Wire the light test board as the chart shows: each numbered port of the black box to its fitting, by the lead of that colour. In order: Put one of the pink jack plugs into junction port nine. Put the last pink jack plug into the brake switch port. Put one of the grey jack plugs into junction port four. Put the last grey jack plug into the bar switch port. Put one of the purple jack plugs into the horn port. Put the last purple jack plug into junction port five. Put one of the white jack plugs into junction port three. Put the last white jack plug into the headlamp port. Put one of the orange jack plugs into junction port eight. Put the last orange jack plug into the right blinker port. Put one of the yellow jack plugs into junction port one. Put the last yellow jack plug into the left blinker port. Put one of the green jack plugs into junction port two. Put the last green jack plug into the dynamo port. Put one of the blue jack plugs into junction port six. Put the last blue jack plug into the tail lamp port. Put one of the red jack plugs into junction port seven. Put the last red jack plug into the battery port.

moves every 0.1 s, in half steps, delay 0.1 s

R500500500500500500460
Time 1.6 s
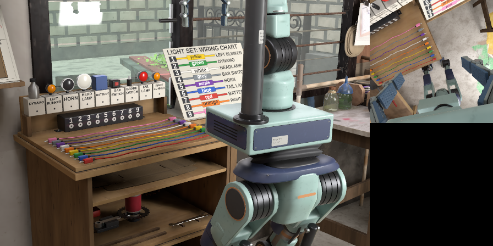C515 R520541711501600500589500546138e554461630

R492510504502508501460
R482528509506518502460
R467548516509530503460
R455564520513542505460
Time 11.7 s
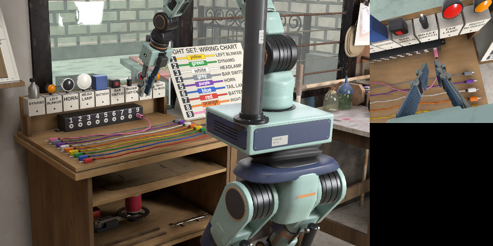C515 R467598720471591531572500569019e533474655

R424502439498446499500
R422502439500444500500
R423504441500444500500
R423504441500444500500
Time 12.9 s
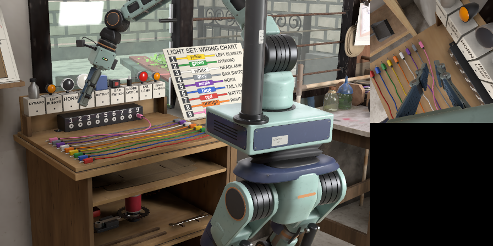C515 R418600681462591483459500591019e524495678

R435550450499466502500
R450562461499480502500
R465558473
R481540487
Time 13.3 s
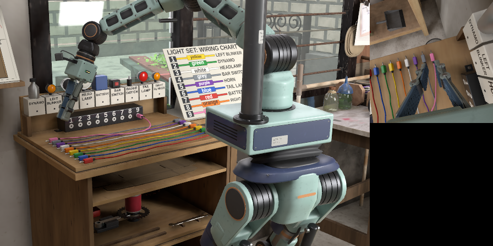C515 R405613670467591474439501579019e508514679

R493518495
hold
hold
hold
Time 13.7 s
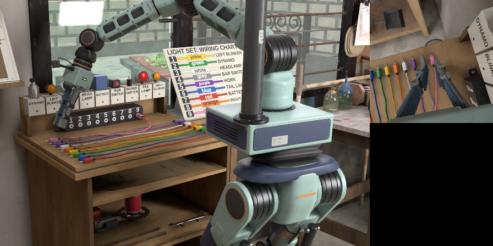C515 R404615670466591474439500579019e507515679

hold
R494516500500502500500
R488532498
R485538495501502498500
R487536493
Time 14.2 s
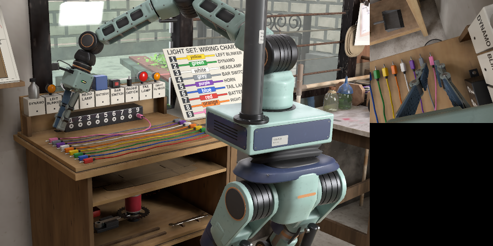C515 R402618670466591474440500580019e506517679

R487532493
R489528494500502500481
R493516495
hold
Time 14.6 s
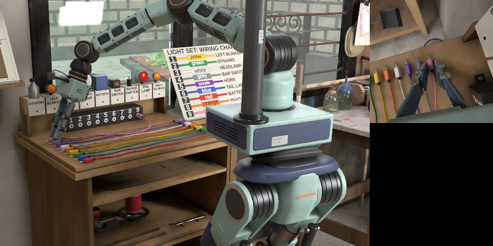C515 R400625668467591475441501581016e502522678

hold
hold
hold
R502496501
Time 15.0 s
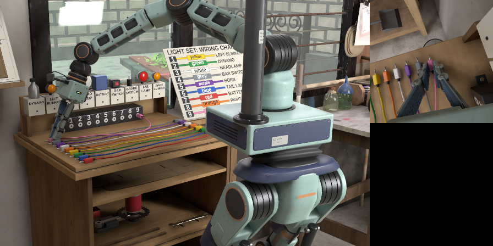C515 R400626668466591475441500581011e502522678

R504474501
R505444504
R510418508500502500500e527454501
R519406513500508500500
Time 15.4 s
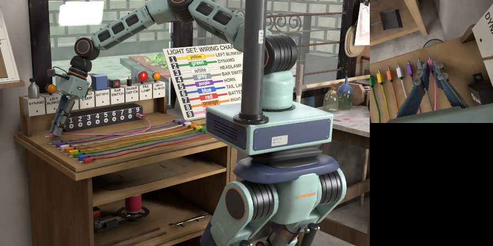C515 R400620668466591476441500581011e503518677

R541416529500522500500
R562432545498536499500
R577458559498548499500
R582482563498554499500
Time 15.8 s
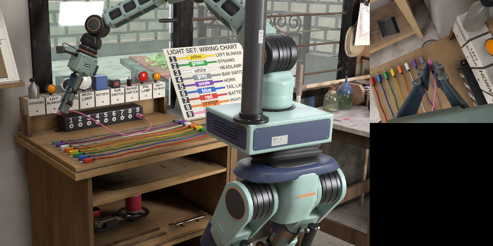C515 R409602675462591482455499589011e515502677

R584494563500556500500
R585494566501556498500
R585492566501554498500
R585494566499556497500
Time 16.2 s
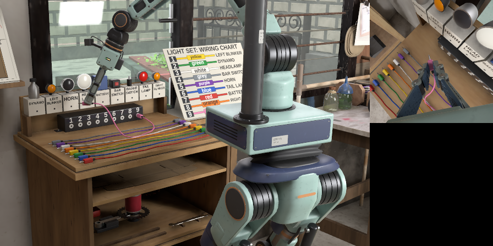C515 R429599691457590501501500600011e530483668

R583494565499556497500
R585494566501556498500
R585494566501556498500
R585494566500556500500
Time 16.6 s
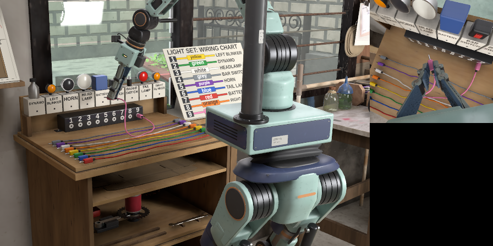C515 R445598703461591515537500593011e533477661

R580496567501556498500
R575504571501554498500
R543522570501540498500
R510542567501526498500
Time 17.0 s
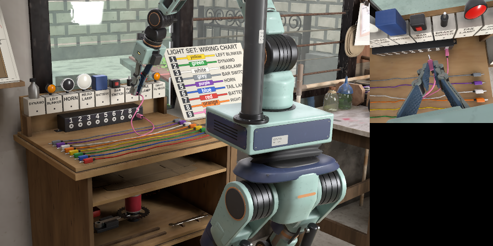C515 R463597718470591530571500570011e533473654

R486546552501512498500
R480536533
R486518516502500501500
R494506504
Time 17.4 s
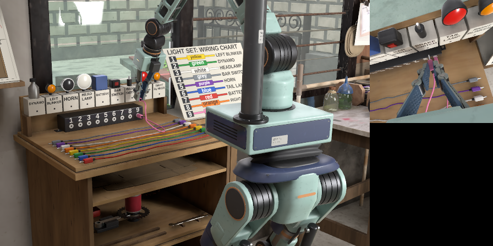C515 R463606729475591533579500561011e525480661

hold
hold
R497498508
R495496515502500501500
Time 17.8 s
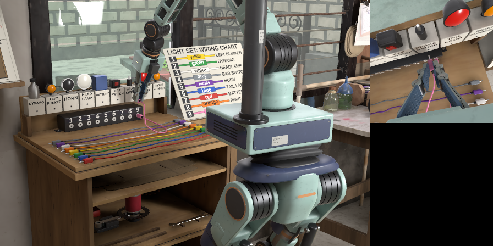C515 R462606730475591534579499561011e524481661

R492496516
R491498514
R489500513
R488500515
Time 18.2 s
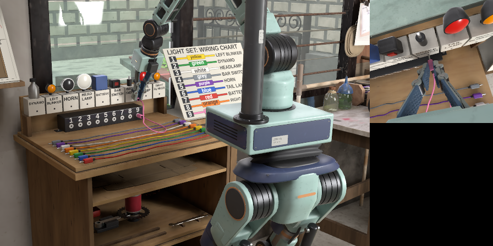C515 R461606733475590534579499561011e524482662

R488498517501500503500
R484498520
R485498518
R484498520
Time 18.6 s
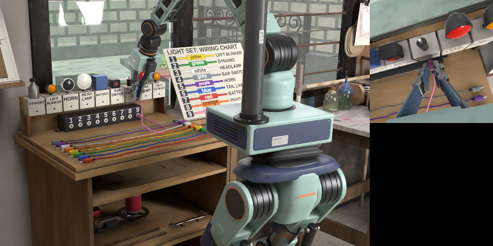C515 R459606735475591533579500561011e523484664

hold
hold
R495498507
R500498500
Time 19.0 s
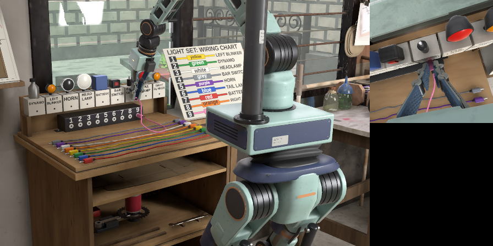C515 R458606736475591533579500561011e523485665

R501498496
R503498497
R503498497
hold
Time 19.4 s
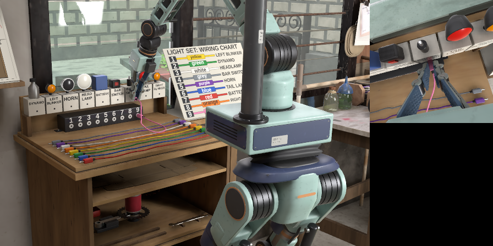C515 R458606736474590534579500561011e523484664

hold
R500500500
hold
hold
hold
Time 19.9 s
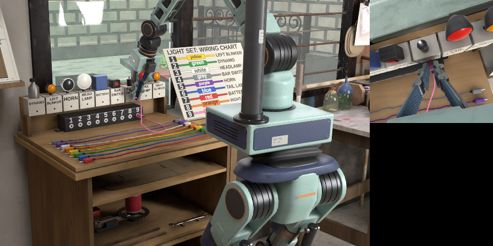C515 R458606736474590534579500561011e523484664

R501500498500500500510
R501500498500500500507
hold
hold
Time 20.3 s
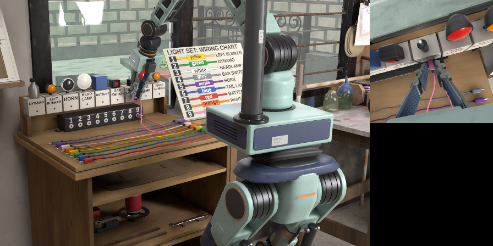C515 R459606735474590534579500561019e523484664

R505492493
R517474476500498500500
R518460455500490500500
R496462433500474500500
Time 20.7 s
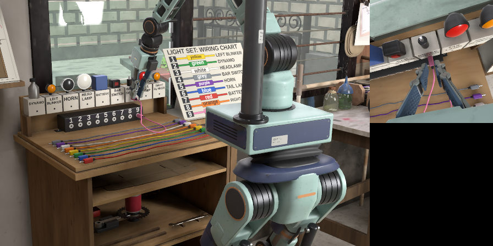C515 R461602732473590534579500562019e525481662

R471476420500458500500
R450492419499448497500
R438500423499444497500
R434506424498442499500
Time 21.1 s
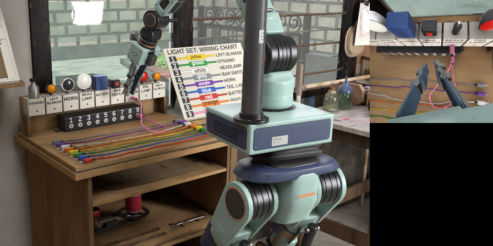C515 R453598715465590524555499583019e532476659

R436504424499442502500
R436504424499442502500
R436504424498442499500
R436504424498442499500
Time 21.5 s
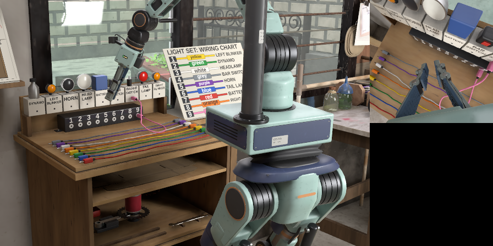C515 R439599698458590507515499599019e534480667

R437504425500444500500
R436504422499442502500
R436506422499442502500
R435512426500444500500
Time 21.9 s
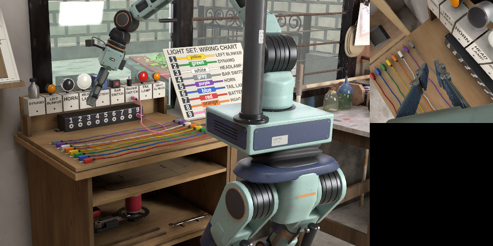C515 R425600682460591488471500596019e529489675

R433526425500450500500
R440548436500462500500
R452562449499476502500
R466560469499490502500
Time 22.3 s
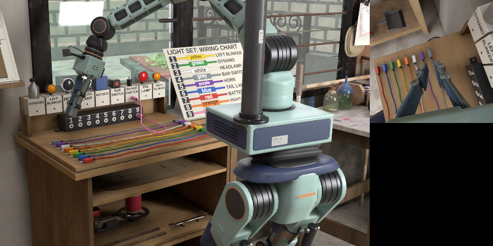C515 R412607667467591475441500581019e516503679

R480544484
R491520495
R498506499
hold
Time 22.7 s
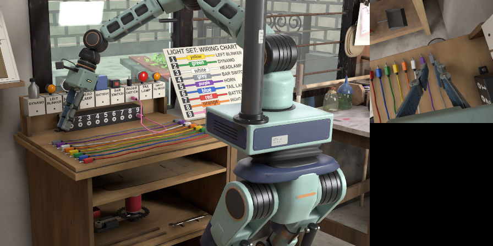C515 R408615664467591474439500579019e510510679

hold
R494514498
R487528495
R484536492
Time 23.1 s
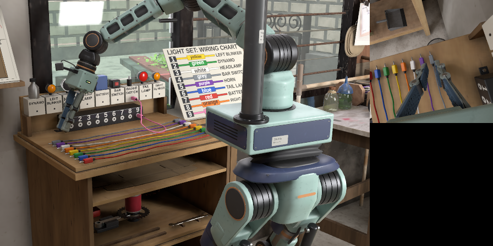C515 R408617663466591474439500579019e509511679

R484534492
R488532492
R490526492500500500481
R495516496
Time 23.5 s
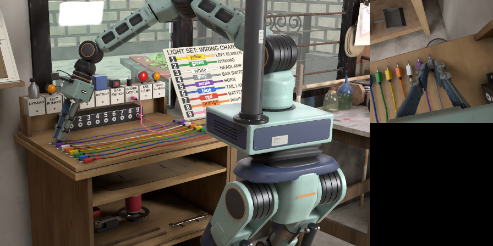C515 R404625661467591474439500579019e505516678

hold
hold
hold
hold
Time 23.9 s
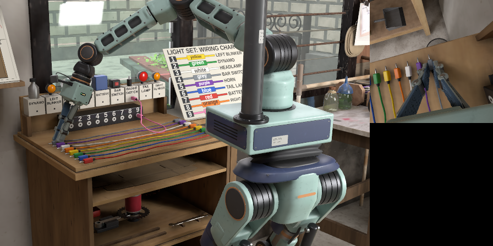C515 R404626661467591474439500579011e504518678

R498496499
R500474500
R504446501
R507422505
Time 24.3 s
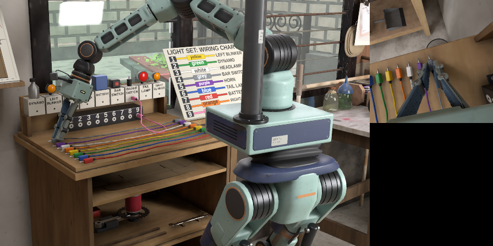C515 R404622661466591474439500579011e504517678

R509410505500502500500e529452495
R514406514500512500500e537442492
R521408524500526500500e543432486
R528422535498540499500e547426476
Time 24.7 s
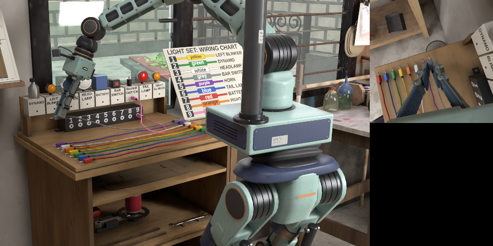C515 R406603664464591477445499583011e511505676

R533438544498550499500e544426467
R535454546500552500500
R534466548501552498500
R534472548499554497500
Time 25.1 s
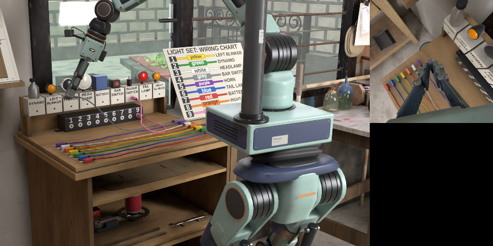C515 R414590673458590491479500598011e521489669

R535474546498556499500
R535474546500554500500
R535476546501554498500
R535480546501554498500
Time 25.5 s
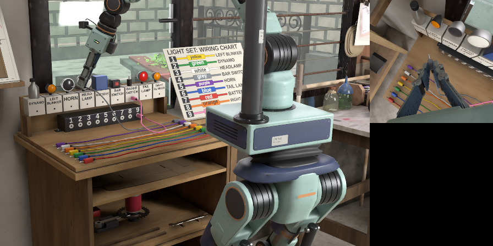C515 R421584684458590508519501598011e525479659

R535484546500556500500
R535494546500556500500
R534506548501554498500
R533528545501550498500
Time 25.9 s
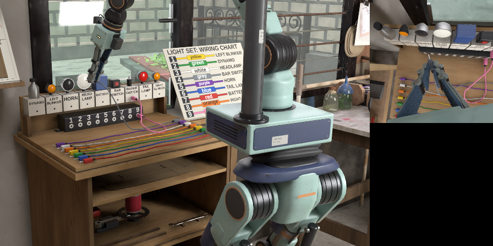C515 R429582694465591524558501582011e525474649

R528552542500546500500
R518574528500532500500
R507584515503516499500
R502588507
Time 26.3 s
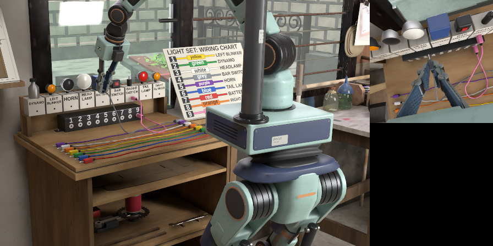C515 R434596702474591533579500561011e514479646

R499588502
R497586501499500502500
R497582501
R497570503
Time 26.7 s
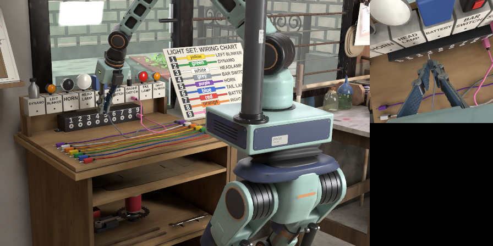C515 R434613702474591533579500561011e507486647

R497552503
R497526501
hold
hold
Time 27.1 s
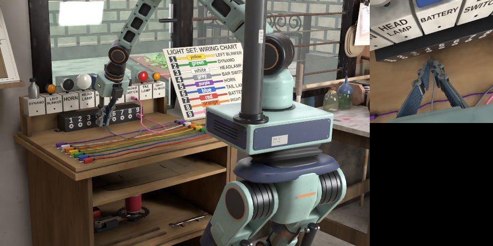C515 R433622703474591533579500561011e501492648

R502500501
hold
hold
hold
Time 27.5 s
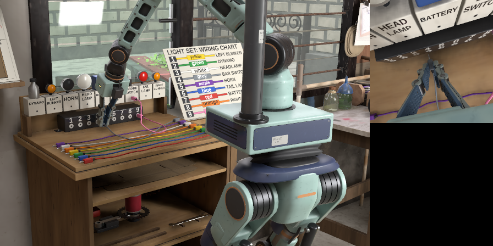C515 R433622703474591533579500561011e501492648

R498498506
R498496512500502500500
R495498513
R492500512
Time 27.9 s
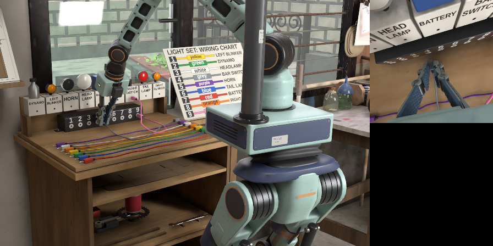C515 R433622704474591534580500560011e501492649

R489500513
R488498515
R487498519
R484498520
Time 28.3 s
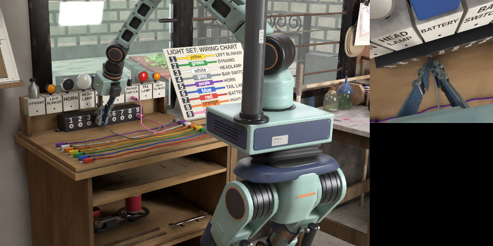C515 R431622706475591533580500560011e501494651

R484500520
R484500520
hold
hold
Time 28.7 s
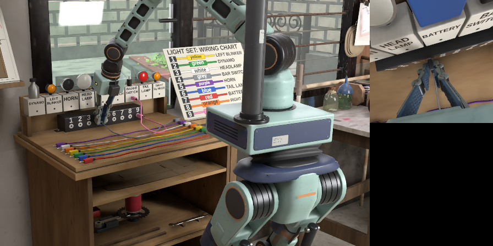C515 R430622708475591533580500560011e501495653

R495500509
R499500502
R502500501
R503498499
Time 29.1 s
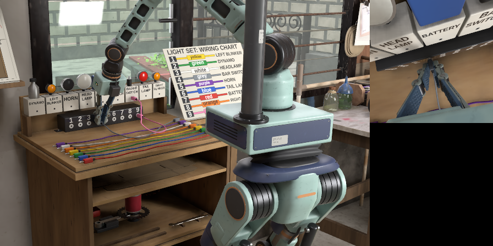C515 R430622708474591533580500561011e500494652

R503498499
hold
hold
R500500500
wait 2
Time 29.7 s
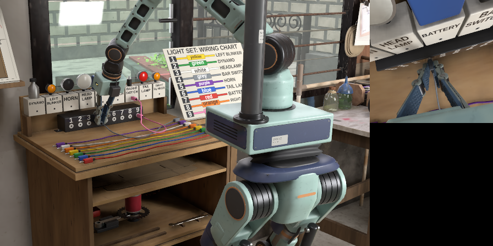C515 R430622707474591534580500561011e500494652

hold
R501500498500500500510
R501500498500500500507
R500498500
hold
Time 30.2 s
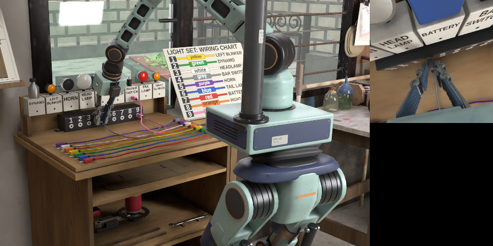C515 R431622707474591534580500560019e500494652

R503492497
R508472488
R516450480
R519432475
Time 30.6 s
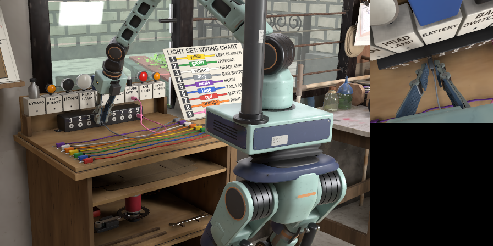C515 R431619706474591534580500560019e502492651

R525426473
R528426474500504500500
R539436484501514498500
R561458507499530497500
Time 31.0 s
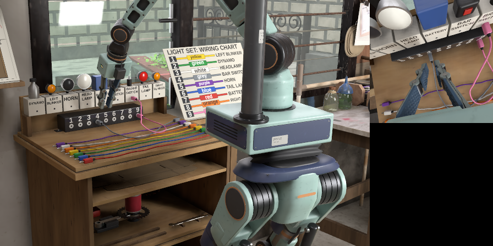C515 R437604701474590534580501560019e511481644

R580480526498544499500
R589496538498550499500
R588502539498552499500
R590506540501552498500
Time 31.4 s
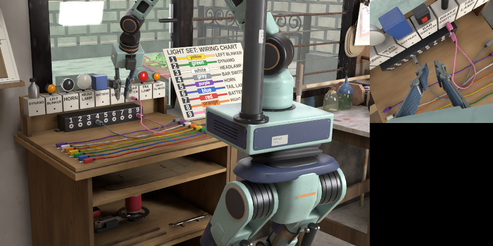C515 R452598705485591540594501535019e516475638

R588506539501552498500
R586506539501552498500
R585508541500550500500
R586518545498550499500
